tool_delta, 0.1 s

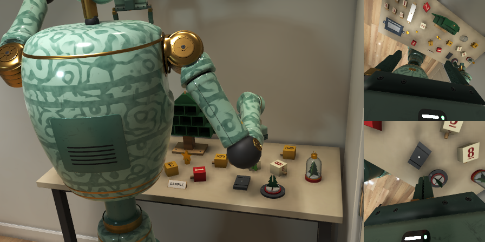R 182 715 1261, -1 100 2, 86 0 51, 1. L -194 275 1495, 0 100 0, 100 0 -5, 110. Base. Camera 1633, -3 40 92, 100 8 0

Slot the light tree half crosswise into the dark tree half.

R480520500499500532499 L500500500 B500500500
